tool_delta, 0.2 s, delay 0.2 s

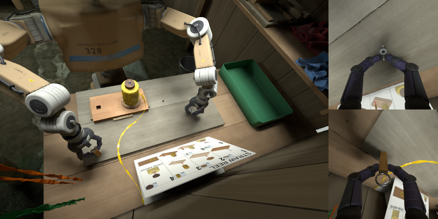R -185 665 137, 20 97 -13, 54 0 84, 13, tips 0 -15 146, 0 15 146. L 274 717 377, 0 100 0, 99 0 -15, 11, tips 0 14 146, 0 -13 146. Base. Camera 1558, 14 87 47, 99 -16 0

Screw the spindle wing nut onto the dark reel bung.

R500500500500500500487t500522489i500468482 L500500500500500500495t500497500i500502501 B500500500
